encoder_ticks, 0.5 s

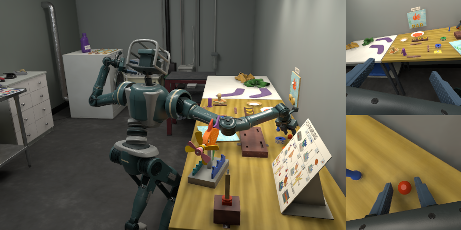R joints -9 76 37 59 -100 74 -29, 385 -757 30, 57 -11 -82, -19 -98 -1, 43. L joints -19 70 92 125 -47 83 -28, 253 327 341, 69 -67 -27, -71 -55 -44, 110. Torso joints 245. Base. Camera -1299 -1242 709, 74 59 -32, 62 -79 -3
1943,2907,2465,2721,915,2888,1713,43,1832,2842,3090,3475,1509,2989,1730,110,245,0,0,2048

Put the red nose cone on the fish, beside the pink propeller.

1941,2897,2458,2721,913,2875,1709,43,1832,2842,3090,3475,1509,2989,1730,110,245,0,0,2048
